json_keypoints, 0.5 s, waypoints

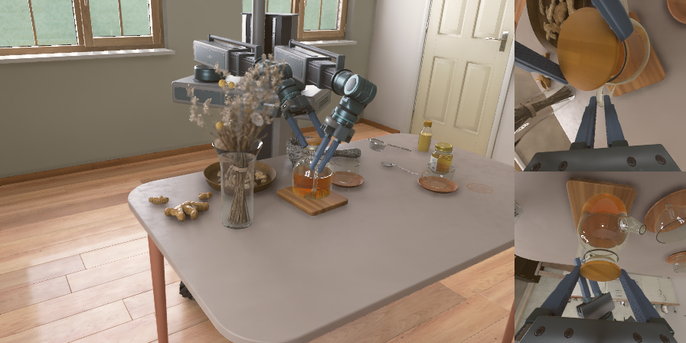R 460 391 178, 36 63 -69, -87 50 0, 71. L 536 424 130, 27 -36 -89, -46 76 -45, 13. Camera 1654 698 584, -86 -35 -38, -38 92 2
{"right": {"points": [416.1, 316.4, 261.3, 499.2, 368.5, 178.5, 420.1, 414.3, 178.4]}, "left": {"points": [502.8, 467.1, 237.3, 528.2, 436.5, 122.9, 543.3, 411.5, 137.6]}}

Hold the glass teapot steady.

{"right": {"points": [420.4, 322.2, 255.7, 496.2, 371.7, 167.0, 425.6, 412.6, 167.0]}, "left": {"points": [502.4, 467.2, 237.5, 529.0, 435.1, 124.0, 542.2, 413.2, 137.0]}}
